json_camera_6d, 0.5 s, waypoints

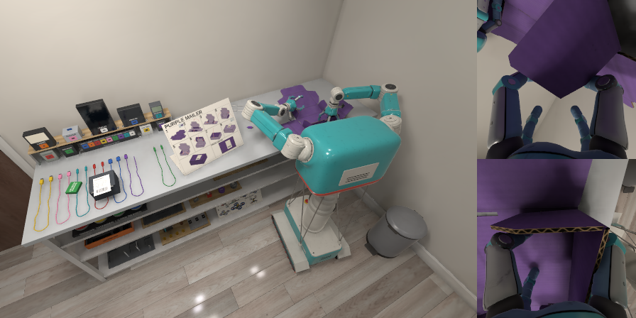R 615 -256 1553, -1 69 72, -37 67 -64, 91, tips 0 -52 123, 53 0 123, 0 53 123, -52 0 123. L 416 -396 1556, 75 -40 53, -28 53 80, 74, tips 0 44 123, 44 0 123, 0 -44 123, -44 0 123. Base. Camera 973, 0 -69 -73
{"right": {"position": [0.615, -0.256, 1.553], "rotation": [0.927, 0.273, -0.256, -0.374, 0.668, -0.644], "gripper": 0.091, "thumb": [0.000, -0.052, 0.123], "index": [0.053, 0.000, 0.123], "middle": [0.000, 0.053, 0.123], "ring": [-0.052, 0.000, 0.123]}, "left": {"position": [0.416, -0.396, 1.556], "rotation": [0.602, 0.747, -0.281, -0.284, 0.530, 0.799], "gripper": 0.074, "thumb": [0.000, 0.044, 0.123], "index": [0.044, 0.000, 0.123], "middle": [0.000, -0.044, 0.123], "ring": [-0.044, 0.000, 0.123]}, "base": [0.000, 0.000, 0.000]}

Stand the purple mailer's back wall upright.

{"right": {"position": [0.616, -0.249, 1.562], "rotation": [0.927, 0.249, -0.280, -0.374, 0.663, -0.648], "gripper": 0.088, "thumb": [0.000, -0.050, 0.123], "index": [0.052, 0.000, 0.123], "middle": [0.000, 0.052, 0.123], "ring": [-0.053, 0.000, 0.125]}, "left": {"position": [0.434, -0.375, 1.526], "rotation": [0.481, 0.873, -0.083, -0.412, 0.308, 0.858], "gripper": 0.074, "thumb": [0.000, 0.044, 0.123], "index": [0.045, 0.000, 0.123], "middle": [0.000, -0.044, 0.123], "ring": [-0.044, 0.000, 0.123]}, "base": [-0.001, 0.000, 0.001]}
